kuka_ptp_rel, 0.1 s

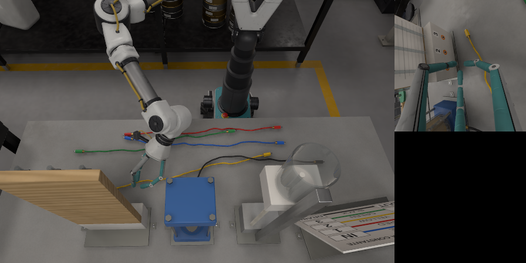R joints 95 48 -111 85 -131 70 97, 699 -411 867, 46 -47 -75, -52 54 -66, 21, tips 0 -17 200, 14 8 200, -14 8 200. Torso joints 354. Base. Camera 980 -196 1738, -50 -2 -87, -4 100 0

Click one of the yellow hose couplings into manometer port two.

PTP_REL {A1 -0.85, A2 -0.86, A3 0.39, A4 -3.10, A5 0.39, A6 1.17, A7 1.18}
GRIP(20.5)
